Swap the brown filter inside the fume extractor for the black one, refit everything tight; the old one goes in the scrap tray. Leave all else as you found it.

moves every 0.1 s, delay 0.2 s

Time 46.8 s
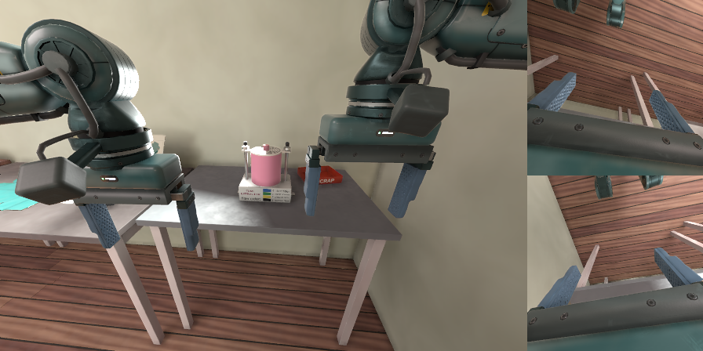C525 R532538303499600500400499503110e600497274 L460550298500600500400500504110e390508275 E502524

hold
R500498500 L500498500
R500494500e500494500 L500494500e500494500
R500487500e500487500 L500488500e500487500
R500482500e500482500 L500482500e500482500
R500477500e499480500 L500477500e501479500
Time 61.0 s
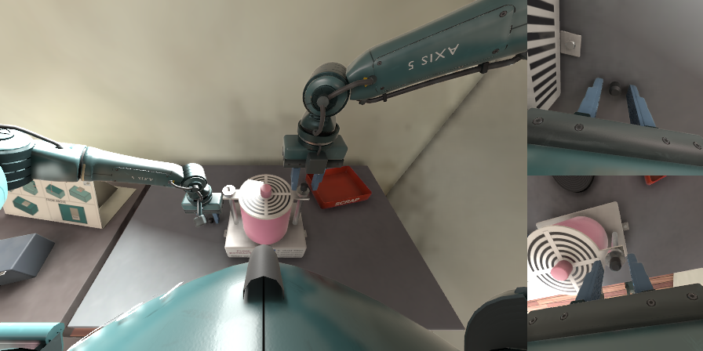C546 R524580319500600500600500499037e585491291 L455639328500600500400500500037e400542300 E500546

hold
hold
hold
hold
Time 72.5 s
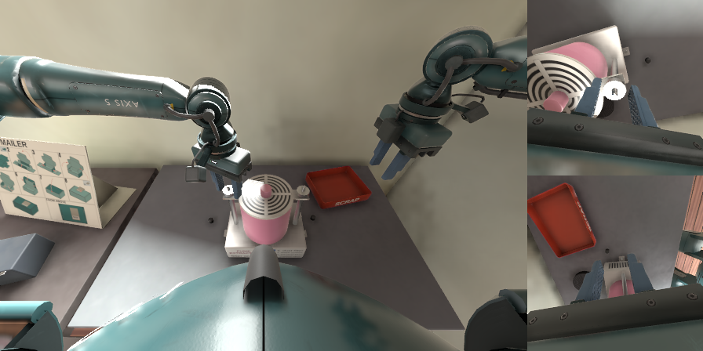C546 R567570323500600500513500401036e623515272 L480585318500600500418500557041e408518301 E500546

L501500500500521500500
hold
hold
L499500500500496500500
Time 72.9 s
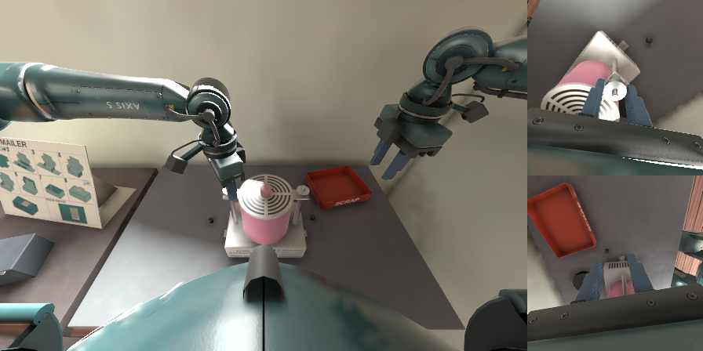C546 R567570323500600500513500401036e623515272 L480586318500600500452500588031e407521302 E500546

L499500500500481500500
L499499500500463500500
L499499500500451500500e502491498
L500499500500444500500
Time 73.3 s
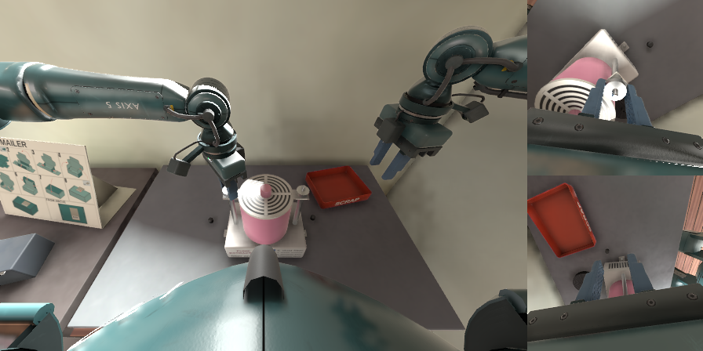C546 R567570323500600500513500401036e623515272 L480586318500600500435500576030e407520301 E500546

L500499500500442500500
L500499500500442500500e503490498
L500499500500441500500
L500498500500441500500
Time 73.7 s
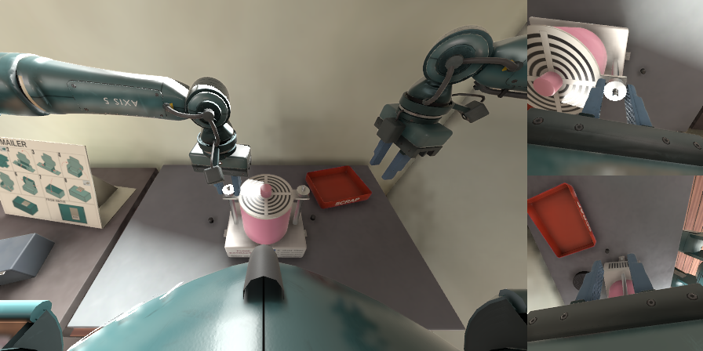C546 R567570323500600500513500401036e623515272 L480585318500600500400500503030e408517301 E500546

L500498500500441500500
L500498500500442500500e504488497
L501498500500442500500
L501498500500441500500
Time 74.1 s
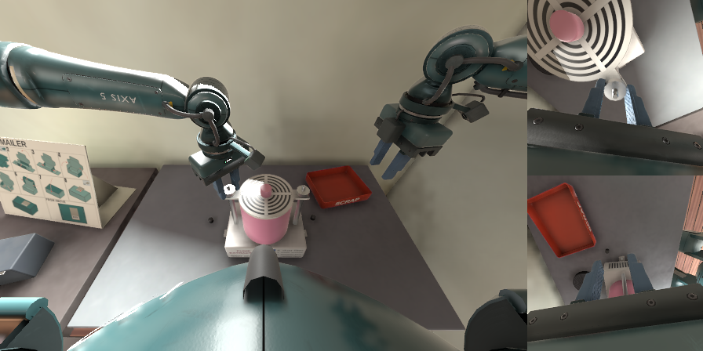C546 R567570323500600500513500401036e623515272 L480585318500600500435500424030e409514300 E500546

L501498501500442500500e505488497
L501498501500442500500
L501497501500442500500
L501497501500441500500
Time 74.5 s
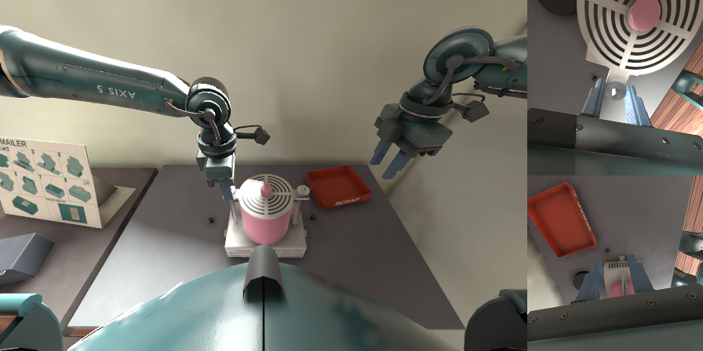C546 R567570323500600500513500401036e623515272 L480585318500600500518500402030e411508299 E500546

L501497501500441500500e507485495
L501497502500442500500
L501497502501441500500
L501497502501441500500
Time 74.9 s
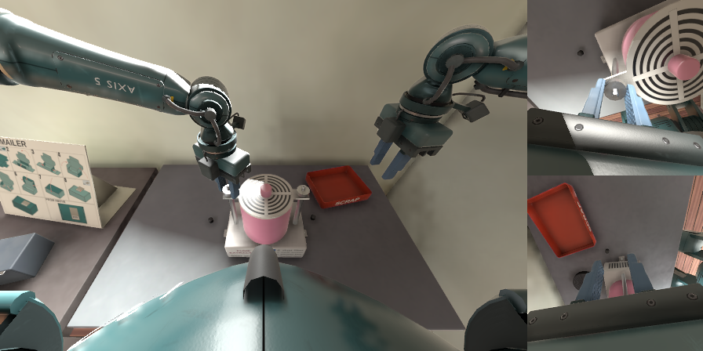C546 R567570323500600500513500401036e623515272 L480585317500600500588500452030e413503297 E500546

L500496502501442500500e509483493
L500496502501442500500e511481492
L500496502501442500500e512482492
L500496502501441500500e513482492
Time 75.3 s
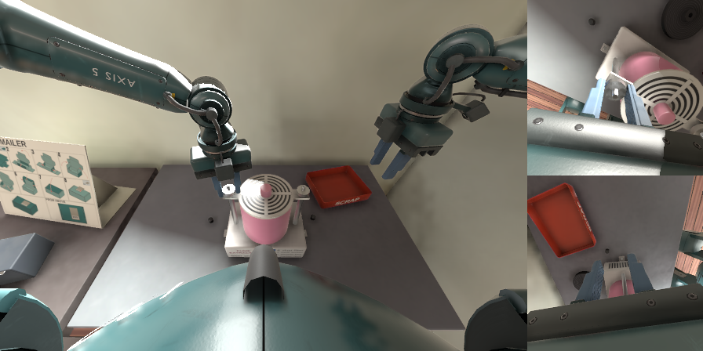C546 R567570323500600500513500401036e623515272 L480585317500600499592500538030e416497295 E500546

L500496502501442500500e514482491
L500496502501442500500
L500496502501447500500
L500496502501456501500
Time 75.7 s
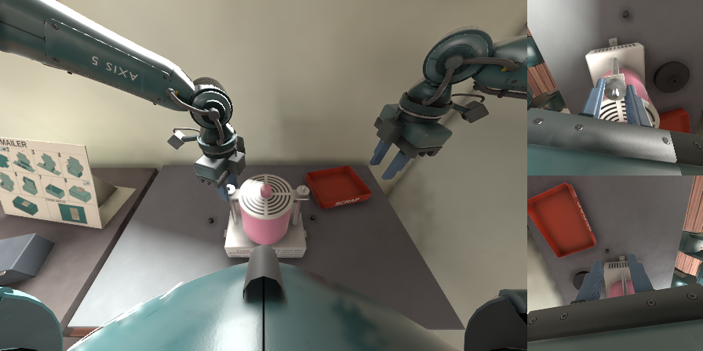C546 R567570323500600500513500401036e623515272 L480585317501600500528500596030e422490292 E500546

L500496502501474501500
L500496501501491500500
hold
hold
